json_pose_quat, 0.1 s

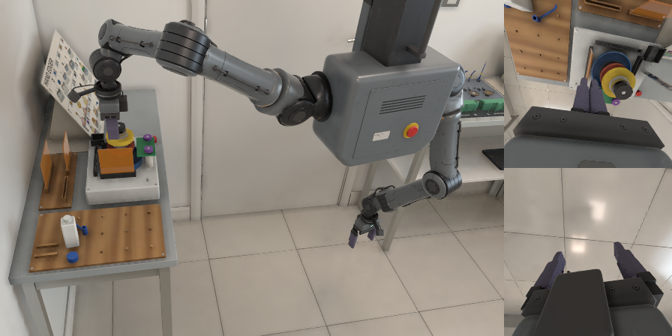R 170 -270 378, 0 0 -100, 11 -99 0, 94. L 271 665 1017, 0 0 -100, 98 -18 0, 6. Base. Camera -875 790 1777, 71 -35 -61, -39 -92 8
{"right": {"position": [0.170, -0.270, 0.378], "rotation": [0.001, 0.998, 0.058, 0.001], "gripper": 0.094}, "left": {"position": [0.271, 0.665, 1.017], "rotation": [0.000, -0.769, -0.639, 0.003], "gripper": 0.006}, "base": [0.000, 0.000, 0.000]}

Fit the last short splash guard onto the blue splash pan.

{"left": {"position": [0.271, 0.665, 1.024], "rotation": [-0.001, -0.769, -0.639, 0.004], "gripper": 0.008}}
